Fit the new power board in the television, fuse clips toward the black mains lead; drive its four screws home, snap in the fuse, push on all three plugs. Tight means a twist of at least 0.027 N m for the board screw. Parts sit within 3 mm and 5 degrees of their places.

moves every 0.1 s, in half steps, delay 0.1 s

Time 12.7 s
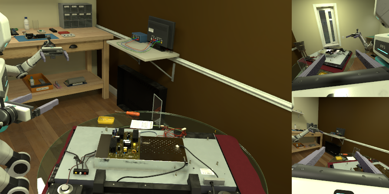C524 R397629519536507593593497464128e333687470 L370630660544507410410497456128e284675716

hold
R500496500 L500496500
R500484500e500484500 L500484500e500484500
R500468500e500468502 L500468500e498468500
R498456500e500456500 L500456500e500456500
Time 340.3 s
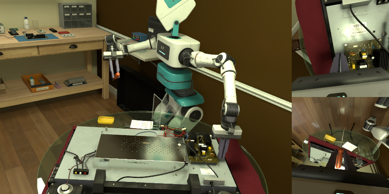C524 R461660674520582446594500535026e464640774 L605702526500600500400500499005e609598592

hold
L500502500
hold
hold
hold
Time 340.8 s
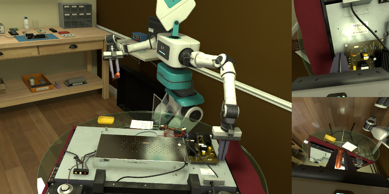C524 R461660674520582446594500535026e464640774 L605703526500600500400500500005e609599592

hold
hold
hold
L500500500500500500510
L500500500500500500507
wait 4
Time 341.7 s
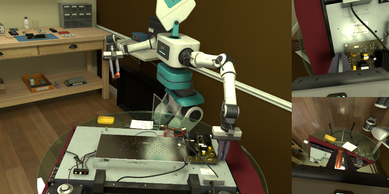C524 R461660674520582446594500535026e464640774 L605703526500600500400500500012e609599592

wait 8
L499500496500498500500
L500500490
L501500488500498500500
L501498488500496500500
L501498488500496500500
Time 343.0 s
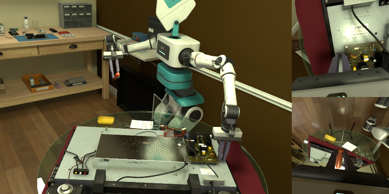C524 R461660674520582446594500535026e464640774 L606703524500600500400500498012e608602591

L501500488
L500502494500498500500
hold
hold
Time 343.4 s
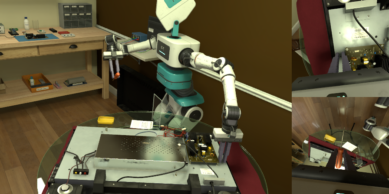C524 R461660674520582446594500535026e464640774 L606703522500600500400500496012e608604590

hold
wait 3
L500502498
L500504498
L500506500
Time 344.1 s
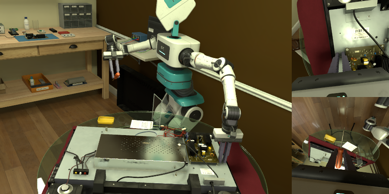C524 R461660674520582446594500535026e464640774 L606704522500600500400500496012e607604590

hold
hold
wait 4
L500500502
hold
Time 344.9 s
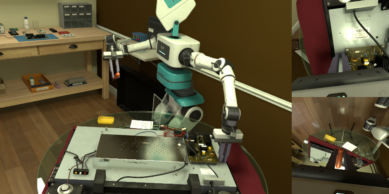C524 R461660674520582446594500535026e464640774 L606704522500600500400500496012e607604590

L500500502
hold
hold
hold
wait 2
